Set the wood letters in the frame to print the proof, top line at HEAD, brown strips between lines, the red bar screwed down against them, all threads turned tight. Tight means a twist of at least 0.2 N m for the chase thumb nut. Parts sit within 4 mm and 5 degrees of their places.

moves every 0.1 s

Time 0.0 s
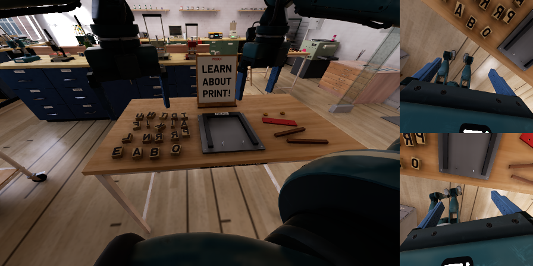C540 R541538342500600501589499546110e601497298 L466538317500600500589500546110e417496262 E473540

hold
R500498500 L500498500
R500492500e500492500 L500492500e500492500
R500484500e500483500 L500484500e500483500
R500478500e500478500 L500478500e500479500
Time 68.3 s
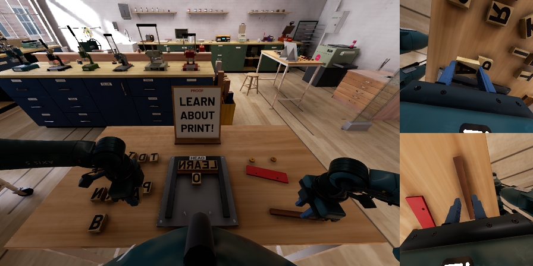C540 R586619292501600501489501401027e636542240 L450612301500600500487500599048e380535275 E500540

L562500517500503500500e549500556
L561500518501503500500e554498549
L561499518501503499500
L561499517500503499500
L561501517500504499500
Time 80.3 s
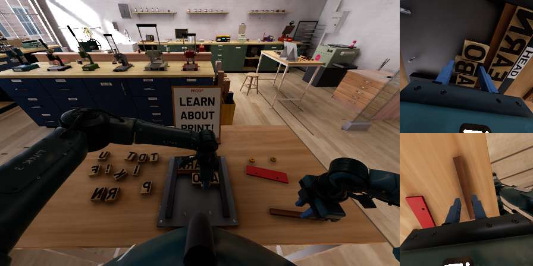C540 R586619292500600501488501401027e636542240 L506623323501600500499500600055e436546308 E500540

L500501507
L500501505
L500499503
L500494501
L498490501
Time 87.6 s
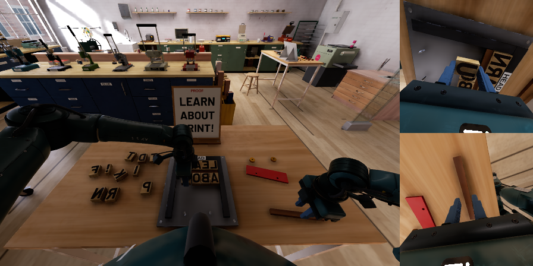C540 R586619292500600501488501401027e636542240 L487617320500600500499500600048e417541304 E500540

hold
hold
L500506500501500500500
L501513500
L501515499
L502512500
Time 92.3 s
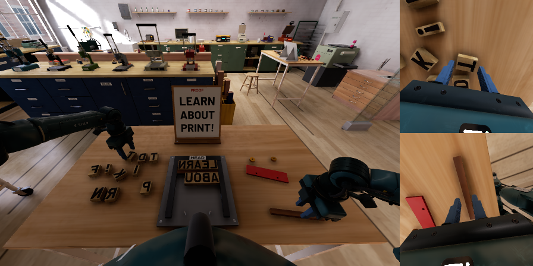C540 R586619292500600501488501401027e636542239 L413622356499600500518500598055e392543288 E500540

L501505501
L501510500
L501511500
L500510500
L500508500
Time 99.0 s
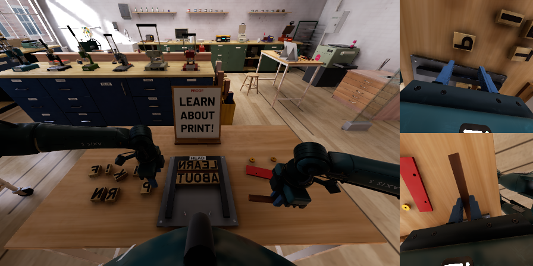C540 R561612298499600501492501400016e630550260 L454617319500600501496499600055e393539289 E500540

R441499514500497501500 L448500489499498500500
R441501513500498501500 L448500490499498501500
R440501513501498501500e456514549 L447500490500498501500
R440500514501497501500 L447500490500498500500
R441500514500497502500 L448501490500498500500
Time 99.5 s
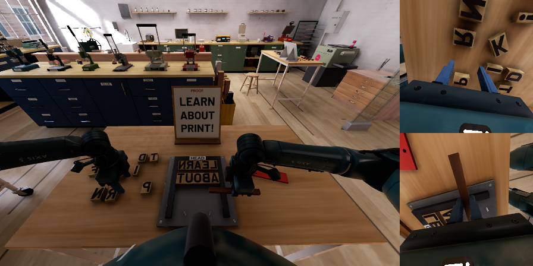C540 R528612305498600501497501400016e606559289 L425617313500600500492500600055e375538267 E500540

R441501513500497502500 L449502490
R442502513 L451503490500498501500
R448505512501498501500 L457506492
R458508510 L466508494500499500500
R474510506500498501500 L480509496
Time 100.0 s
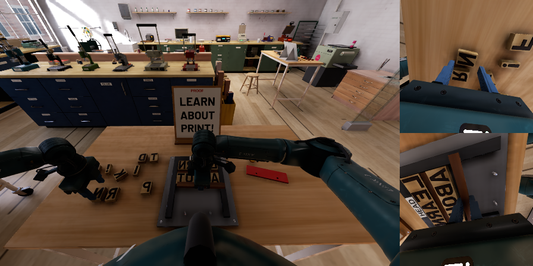C540 R502614311496600501500501400016e578563302 L403620308500600501490499599055e369539248 E500540

R487510503 L491509498
R496506501 L497505500
R499502500
hold
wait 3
L501500500
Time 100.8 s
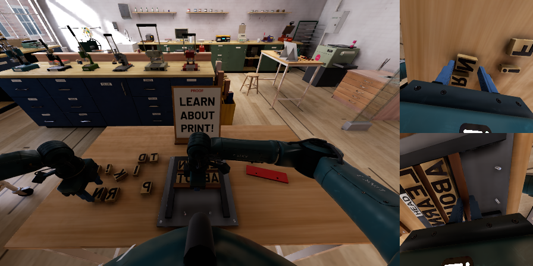C540 R498617312496600501502501400016e575565302 L401622308500600500489500599055e368539247 E500540

hold
hold
hold
R500509500
R500516500
R501513500
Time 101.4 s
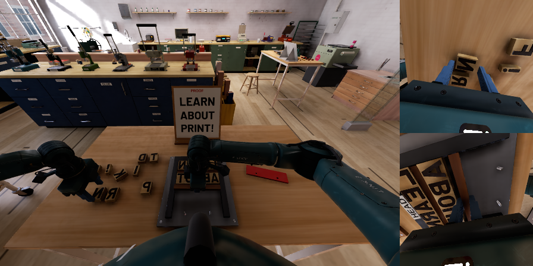C540 R498620312496600500501500400016e575566302 L401622308500600500490500599055e368539247 E500540

R502506500 L500501500
R502504500 L501505499
R501505500500500499500 L501510499
R500506500500500498500 L500512500
R499507500500500497500 L500511500
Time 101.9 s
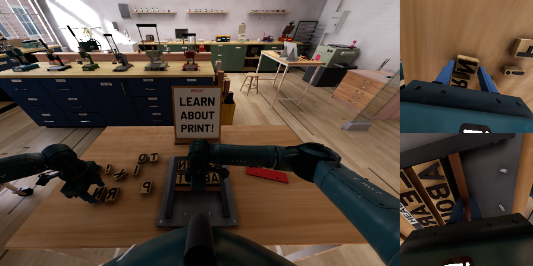C540 R499624312497600500501500400016e575568301 L401626308500600500490500599055e369540248 E500540

R499506500 L500508500
R500505500500500498510 L500504500500500500488
R500503500500500499505 L500502500
hold
hold
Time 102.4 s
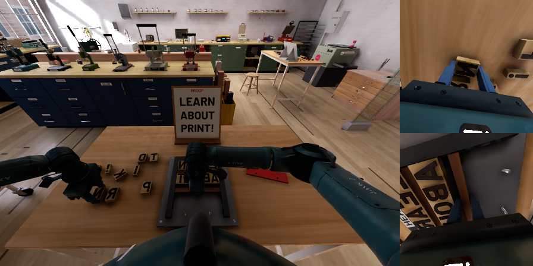C540 R499626312500600500501500400021e573568301 L401628308500600500490500599048e369541249 E500540

R500499500 L500499500
R500494500 L500493500500500500494
R501489501 L500485500
R503487501 L503476500
R507486502500501500500 L509470499
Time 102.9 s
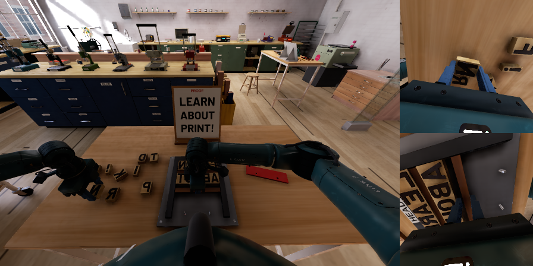C540 R500621312500600501501501400021e574566302 L402620308500600500489500599048e368540247 E500540

R518488505500502500500 L525472498
R530492509500503500538e513496497 L542479496499501500500e504493517
R542496512500504500500e537493490 L554487495500502500500e508492531
R550498513500505501500 L560494494500502500500
R553498514500506500500 L563498493
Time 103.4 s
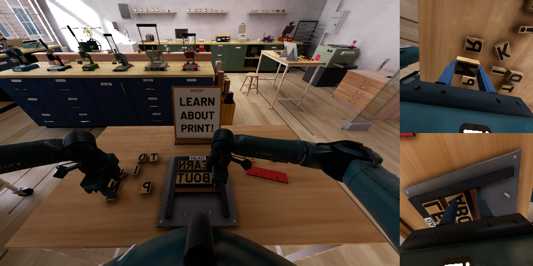C540 R520618318499600501494501400047e590562298 L429612305499600500492500600048e371537258 E500540

R553499515500506500500 L564500494500502500500
R553500515500505500500 L563501494500502499500e533497553
R553501515500505500500 L563500494500502499500e539498552
R554500515500506499500 L563499494e546501550
R553500515500506499500 L563500494500502500500
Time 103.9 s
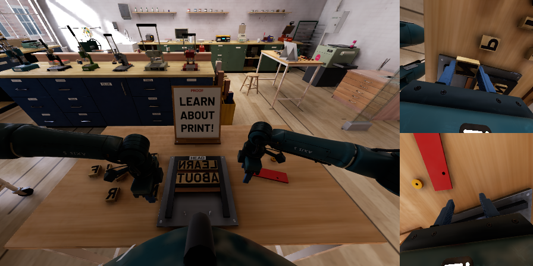C540 R550617327500600501483501401059e611558285 L464612303499600500495500600048e391536288 E500540

R552501515500505500500 L563501494500502499500
R552503514500505500500 L562502494500502499500
R545504512500505500500 L557505495
R536505510500504500500 L548508495500501499500
R523507507 L531510497e532506510
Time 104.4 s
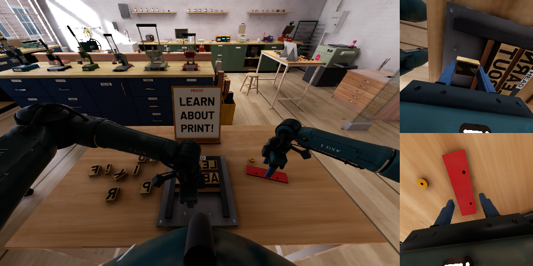C540 R574619333499600501475501403059e620554275 L494615300500600500498500600048e421541305 E500540

R511507503500501499500 L515510499
R504504501 L505506500
hold
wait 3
R499500500 L499500500
hold
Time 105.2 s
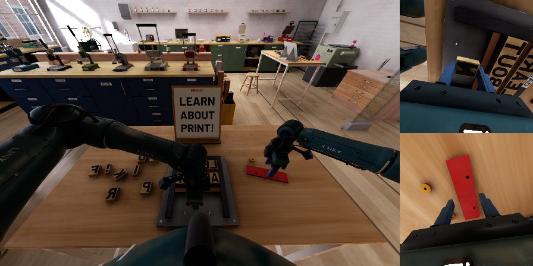C540 R576621334500600501474501403059e621555275 L497617300500600500498500600048e425542306 E500540

R499500500 L499500500
hold
hold
hold
L501506501
L502513501
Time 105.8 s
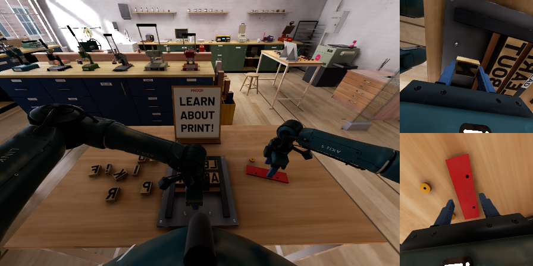C540 R576621334500600501474501403059e621555275 L497618300500600500498500600048e425542306 E500540

L502515501
L500514500
L500511500
L500507500
L500504500
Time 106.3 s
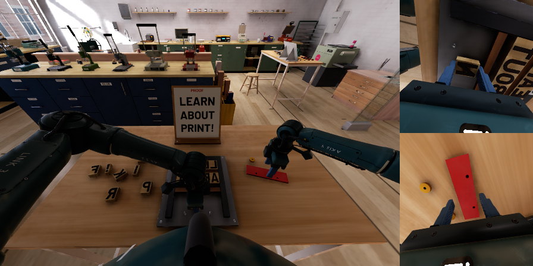C540 R576621334500600501474501403059e621555275 L497625300500600500498500600048e426546306 E500540

L500502500500500500510
L500501500500500500507
L500500500
hold
L500499500
L500496500
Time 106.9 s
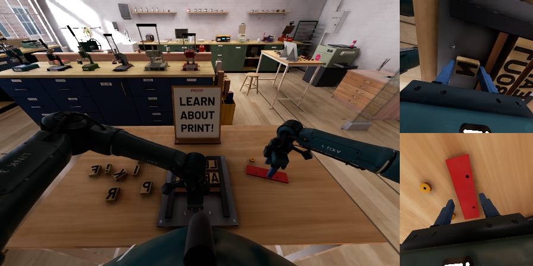C540 R576621334500600501474501403059e621555275 L497625300500600500498500600055e426547306 E500540

L500493501
L500495505
L500498509
L500500512
L500500513
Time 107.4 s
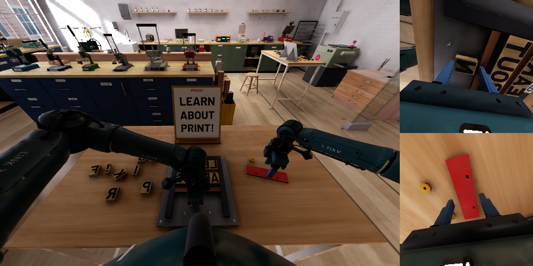C540 R576621334500600501474501403059e621555275 L497623304500600500498500600055e426545306 E500540

L500500511
L500500509
L500500506
L500499503
L499495501
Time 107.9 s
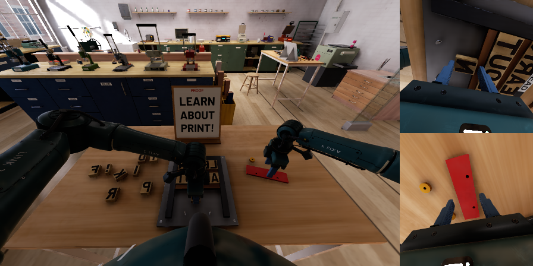C540 R576621334500600501474501403059e621555275 L497623308500600500498500600055e426545306 E500540

L497490501
L486489504500499500500
L472490508500498500500
L457493513500497500500
L446496516500496500500
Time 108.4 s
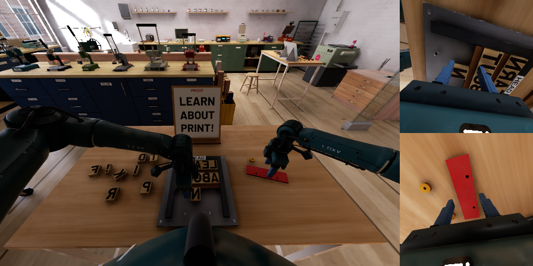C540 R576621334500600501474501403059e621555275 L485618311500600501495499600055e414541302 E500540

L441498518500496500500e452492475
L440500518499496501500e456491473
L439500518499496501500
L439500519500495500500
L439501518500495500500
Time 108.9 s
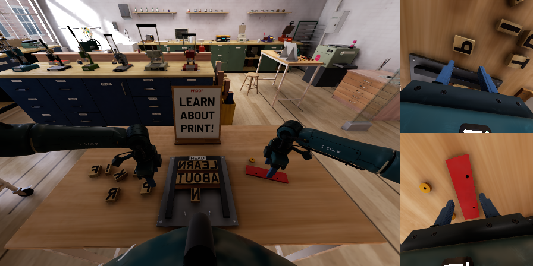C540 R576621334500600501474501403059e621555275 L451618321501600500487500599055e390539286 E500540

L439500518500496501500
L439500519500496501500
L439500519500496500500
L439501518500495500500e486498480
L441502518501495501500e491497486
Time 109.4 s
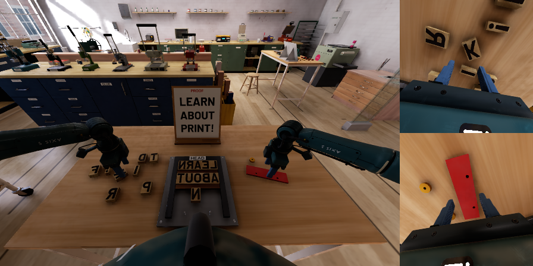C540 R576621334500600501474501403059e621555275 L417618331501600499478501598055e378538272 E500540

L446504517501496501500
L454507514500497500500
L470510509500498500500
L485510505
L495506502
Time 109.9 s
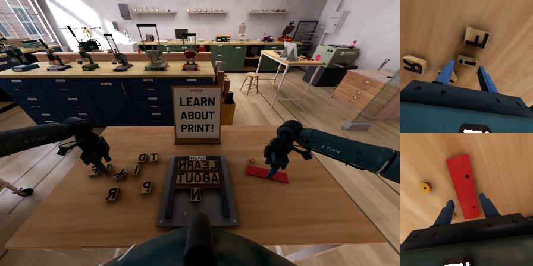C540 R576621334500600501474501403059e621555275 L396622337501600500474500596055e377540270 E500540

hold
hold
hold
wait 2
L501500500
hold
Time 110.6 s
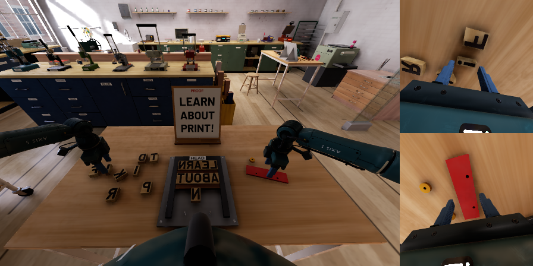C540 R576621334500600501474501403059e621555275 L396622337500600500474500596055e377540270 E500540

hold
hold
L500506499
L500511499
L500512499
L501510500
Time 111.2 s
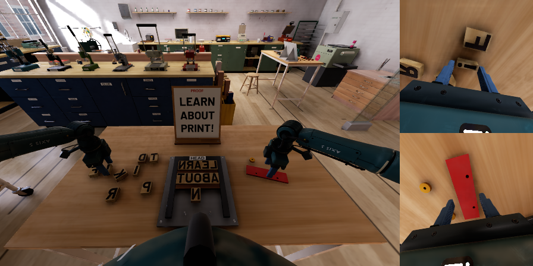C540 R576621334500600501474501403059e621555275 L396626336500600500474500596055e377542270 E500540

L500508500
L500505500500500500488
hold
hold
hold
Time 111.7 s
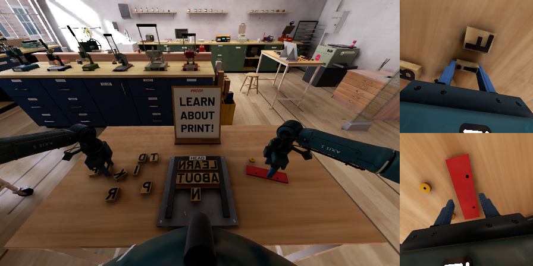C540 R576621334500600501474501403059e621555275 L396628336500600500474500596048e378542271 E500540

L500499500
L500494500500500500494
L500486500
L502477499
L506471497
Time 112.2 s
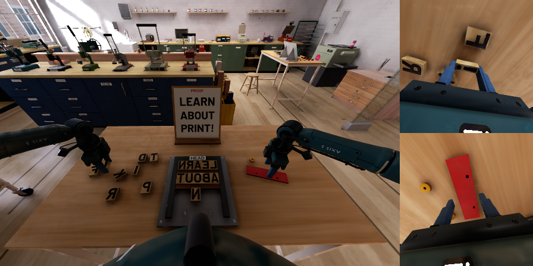C540 R576621334500600501474501403059e621555275 L397621336500600500474500596048e377541269 E500540

L519472492500502500500
L533478486500503500500
Re500501500 L545487481499504500500e501492502
L553493478499505500500
L556497477500505500500
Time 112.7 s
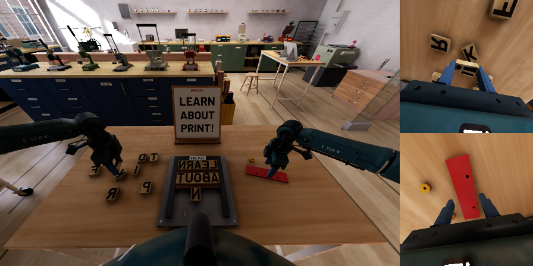C540 R576621334500600501474501403059e621555275 L419612327500600500481500598048e376536269 E500540

L556499476500505500500
L556500476499505500500
L556501477499505499500e519498526
L557501477500505499500
L556500477500505500500
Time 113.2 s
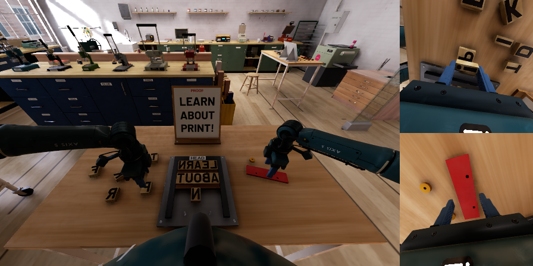C540 R576621334500600501474501403059e621555275 L451612314500600500490500600048e385536281 E500540

L556501476500505500500
L555502477500505499500
L549505480500504499500e537504528
L540508484500503500500e534504523
L525510489500502500500
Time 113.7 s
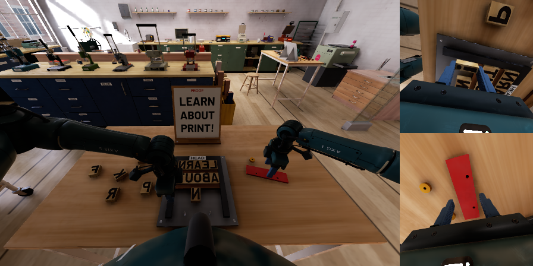C540 R576621334500600501474501403059e621555275 L477615304499600500498500600048e405538298 E500540

L512510495
L504506498
hold
L500500500
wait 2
L500500500
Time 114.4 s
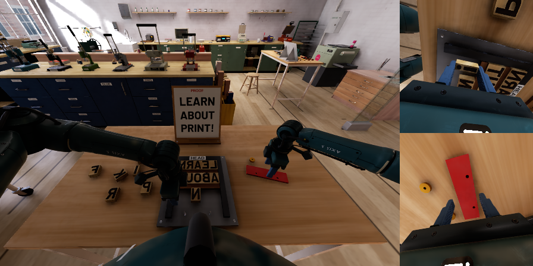C540 R576621334500600501474501403059e621555275 L479617303500600500498500600048e408540300 E500540

L500504500
L501510500
L501514500
L501514500
L500512500
